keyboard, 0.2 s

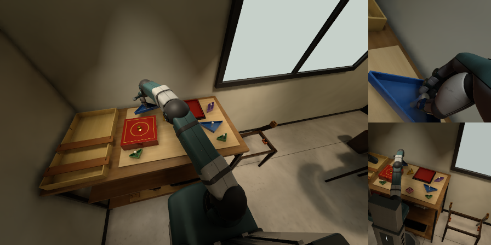R -295 601 714, 0 100 0, -55 0 83, 7, tips 14 35 124, 24 56 126, 6 58 125. Base. Camera 731, 0 75 66, 100 0 0

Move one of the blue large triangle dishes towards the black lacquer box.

> d26 r14 s22 e1 x7
